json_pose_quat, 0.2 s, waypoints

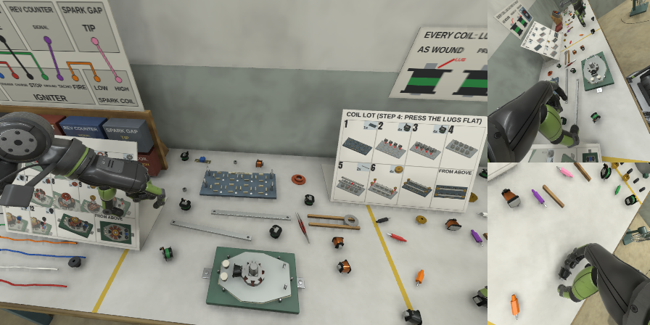R 328 -530 841, -4 49 -87, 9 -86 -49, 44, tips 15 17 124, 24 76 126, 6 76 125, -10 40 66, -22 39 60. L 359 254 1005, -1 0 -100, -36 93 0, 37, tips 15 -11 114, 15 -83 115, 6 -43 74, -10 -40 66, -21 -39 60. Base. Head 6 41. Camera 105 7 1382, 75 7 -66, 10 -100 0
{"right": {"position": [0.328, -0.530, 0.841], "rotation": [0.256, -0.965, -0.051, 0.008], "gripper": 0.044, "thumb": [0.015, 0.017, 0.124], "index": [0.024, 0.076, 0.126], "middle": [0.006, 0.076, 0.125], "ring": [-0.010, 0.040, 0.066], "little": [-0.022, 0.039, 0.060]}, "left": {"position": [0.359, 0.254, 1.005], "rotation": [0.003, 0.183, -0.983, -0.002], "gripper": 0.037, "thumb": [0.015, -0.011, 0.114], "index": [0.015, -0.083, 0.115], "middle": [0.006, -0.043, 0.074], "ring": [-0.010, -0.040, 0.066], "little": [-0.021, -0.039, 0.060]}, "base": [0.000, 0.000, 0.000], "head": [0.099, 0.719]}

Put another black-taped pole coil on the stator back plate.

{"right": {"position": [0.329, -0.529, 0.829], "rotation": [0.255, -0.966, -0.051, 0.007], "index": [0.024, 0.075, 0.126], "little": [-0.021, 0.039, 0.060]}, "left": {"rotation": [0.004, 0.183, -0.983, -0.001], "gripper": 0.038, "middle": [0.006, -0.044, 0.074]}, "head": [0.101, 0.718]}
